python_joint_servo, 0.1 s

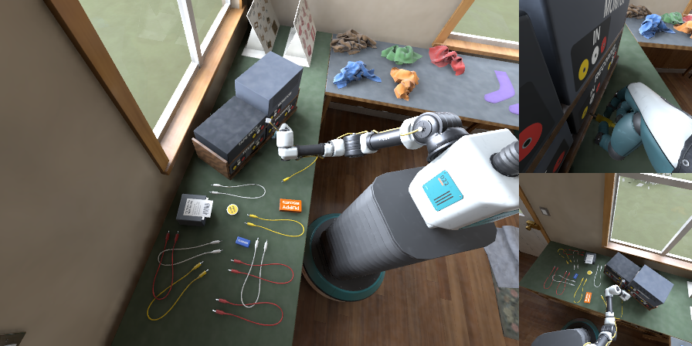R joints 12 28 75 -17 -95 139, 386 -578 48, 31 -34 -89, -74 -67 0, 1, tips 19 34 107, 19 56 108, 7 45 63, -10 43 56, -22 41 51. Torso joints 366. Base. Camera 658 162 1054, -12 -46 -88, -98 20 3
arm.servo_j([0.212, 0.482, 1.308, -0.301, -1.655, 2.434])
arm.gripper.move(0.001)
arm.move_thumb(0.019, 0.034, 0.107)
arm.move_index(0.019, 0.056, 0.108)
arm.move_middle(0.007, 0.045, 0.063)
arm.move_ring(-0.010, 0.043, 0.056)
arm.move_little(-0.022, 0.041, 0.051)
torso.move(0.366)
base.move(0.000, 0.000, 0.000)

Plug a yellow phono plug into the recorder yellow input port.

arm.servo_j([0.239, 0.477, 1.253, -0.308, -1.629, 2.438])
arm.gripper.move(0.000)
arm.move_thumb(0.020, 0.039, 0.104)
arm.move_index(0.019, 0.051, 0.105)
arm.move_little(-0.021, 0.041, 0.051)
